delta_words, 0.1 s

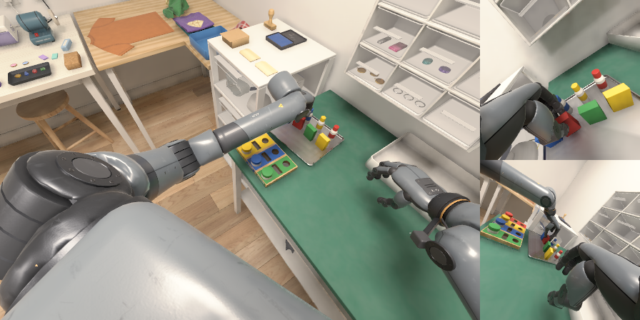R 355 475 233, -5 95 31, -13 -32 94, 44, tips 17 17 124, 26 77 125, 6 77 125, -15 77 121. L 224 543 559, 9 99 7, -71 11 -69, 12, tips 17 -31 123, 25 -59 125, 6 -59 124, -13 -41 57. Base. Camera 610, 0 83 56, 100 0 0

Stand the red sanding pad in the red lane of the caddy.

Rt500500500i500499500m500500500r500499500 L left 7 up 11 near 5 close 12t501491498i500505499m500504499r500500500 B500500500
